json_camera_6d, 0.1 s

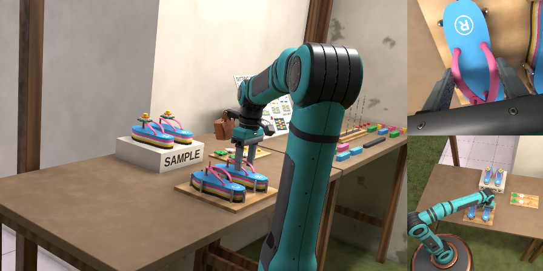R 126 91 1523, -11 96 25, -62 14 -78, 57. Camera 526, 11 -96 -25
{"arm": {"position": [0.126, 0.091, 1.523], "rotation": [0.781, 0.239, -0.577, -0.615, 0.135, -0.777], "gripper": 0.057}}

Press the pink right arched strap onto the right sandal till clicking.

{"arm": {"position": [0.125, 0.093, 1.523], "rotation": [0.780, 0.240, -0.577, -0.616, 0.136, -0.776], "gripper": 0.047}}
